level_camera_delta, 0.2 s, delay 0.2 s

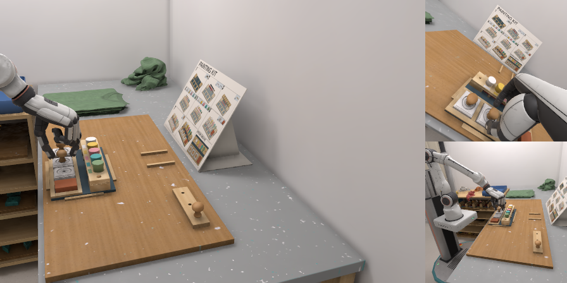R -433 544 1136, 0 100 0, 93 0 36, 23, tips 21 36 176, 22 97 178, 9 63 98, -14 59 87, -31 57 79. Base. Camera 1416, 2 40 92, 100 -4 0

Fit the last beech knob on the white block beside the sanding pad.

R512463492500500500499t500500500i500499500m500500506r500499504l501498504 B500500500
